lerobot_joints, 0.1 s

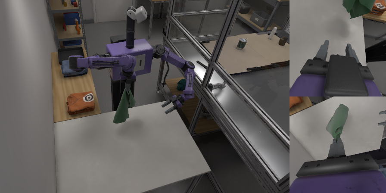R joints 133 45 77 104 80 125 -153, 430 -162 411, 0 0 -100, 21 98 0, 2. L joints 52 54 122 97 -38 -78 -47, 499 116 175, -8 -82 -56, -100 9 0, 58. Torso joints 756. Base. Camera 1357 -528 1329, -63 34 -70, 41 91 7
{"right_j1.pos": 133.2, "right_j2.pos": 44.5, "right_j3.pos": 77.3, "right_j4.pos": 103.6, "right_j5.pos": 79.9, "right_j6.pos": 125.0, "right_j7.pos": -152.6, "right_grip.pos": 2, "left_j1.pos": 52.5, "left_j2.pos": 54.0, "left_j3.pos": 121.8, "left_j4.pos": 97.4, "left_j5.pos": -38.4, "left_j6.pos": -78.1, "left_j7.pos": -46.6, "left_grip.pos": 61, "t1.pos": 756.4, "forward.pos": 0.0, "left.pos": 0.0, "turn_left.pos": 0.0}

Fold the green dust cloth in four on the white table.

{"right_j1.pos": 132.2, "right_j2.pos": 48.6, "right_j3.pos": 77.0, "right_j4.pos": 109.0, "right_j5.pos": 79.5, "right_j6.pos": 123.2, "right_j7.pos": -150.0, "right_grip.pos": 0, "left_j1.pos": 53.0, "left_j2.pos": 53.7, "left_j3.pos": 121.0, "left_j4.pos": 96.9, "left_j5.pos": -39.8, "left_j6.pos": -78.3, "left_j7.pos": -46.2, "left_grip.pos": 61, "t1.pos": 756.4, "forward.pos": 0.0, "left.pos": 0.0, "turn_left.pos": 0.0}
